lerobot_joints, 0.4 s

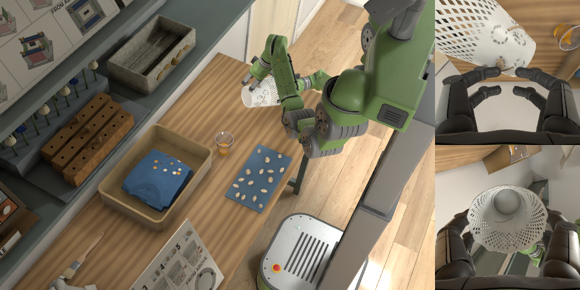R joints 50 -2 22 41 141 -136 -139, 437 -246 161, 57 81 14, -80 51 32, 112, tips 18 -65 147, 18 63 147, -18 63 147, -18 -63 147. L joints -47 19 28 67 30 -122 -11, 504 -176 231, 33 -5 -94, 11 99 -1, 21, tips 18 19 130, 18 -18 130, -18 -18 130, -18 17 130. Torso joints 839. Base. Camera -22 1138 1606, 28 -55 -78, -87 -49 3
{"right_j1.pos": 49.7, "right_j2.pos": -2.5, "right_j3.pos": 21.7, "right_j4.pos": 41.1, "right_j5.pos": 140.7, "right_j6.pos": -136.0, "right_j7.pos": -139.1, "right_grip.pos": 89, "right_thumb_x.pos": 18.4, "right_thumb_y.pos": -65.2, "right_thumb_z.pos": 147.0, "right_index_x.pos": 18.4, "right_index_y.pos": 63.3, "right_index_z.pos": 147.2, "right_middle_x.pos": -18.4, "right_middle_y.pos": 63.3, "right_middle_z.pos": 147.2, "right_ring_x.pos": -18.4, "right_ring_y.pos": -62.6, "right_ring_z.pos": 147.2, "left_j1.pos": -46.8, "left_j2.pos": 18.6, "left_j3.pos": 28.2, "left_j4.pos": 67.3, "left_j5.pos": 29.7, "left_j6.pos": -121.7, "left_j7.pos": -10.8, "left_grip.pos": 16, "left_thumb_x.pos": 18.3, "left_thumb_y.pos": 18.8, "left_thumb_z.pos": 130.3, "left_index_x.pos": 18.4, "left_index_y.pos": -17.9, "left_index_z.pos": 129.9, "left_middle_x.pos": -18.4, "left_middle_y.pos": -17.9, "left_middle_z.pos": 130.4, "left_ring_x.pos": -18.4, "left_ring_y.pos": 17.3, "left_ring_z.pos": 130.0, "t1.pos": 839.1, "forward.pos": 0.0, "left.pos": 0.0, "turn_left.pos": 0.0}

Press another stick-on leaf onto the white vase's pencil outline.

{"right_j1.pos": 49.6, "right_j2.pos": -2.5, "right_j3.pos": 21.7, "right_j4.pos": 41.0, "right_j5.pos": 141.0, "right_j6.pos": -136.1, "right_j7.pos": -139.1, "right_grip.pos": 77, "right_thumb_x.pos": 17.5, "right_thumb_y.pos": -39.7, "right_thumb_z.pos": 150.3, "right_index_x.pos": 19.4, "right_index_y.pos": 18.6, "right_index_z.pos": 148.1, "right_middle_x.pos": -17.4, "right_middle_y.pos": 20.8, "right_middle_z.pos": 148.1, "right_ring_x.pos": -17.4, "right_ring_y.pos": -25.4, "right_ring_z.pos": 148.3, "left_j1.pos": -46.9, "left_j2.pos": 18.6, "left_j3.pos": 28.3, "left_j4.pos": 67.2, "left_j5.pos": 29.6, "left_j6.pos": -121.7, "left_j7.pos": -10.7, "left_grip.pos": 16, "left_thumb_x.pos": 18.3, "left_thumb_y.pos": 18.8, "left_thumb_z.pos": 130.2, "left_index_x.pos": 18.4, "left_index_y.pos": -19.0, "left_index_z.pos": 130.3, "left_middle_x.pos": -18.4, "left_middle_y.pos": -18.1, "left_middle_z.pos": 130.3, "left_ring_x.pos": -18.4, "left_ring_y.pos": 17.5, "left_ring_z.pos": 130.0, "t1.pos": 839.2, "forward.pos": -0.1, "left.pos": 0.0, "turn_left.pos": 0.0}
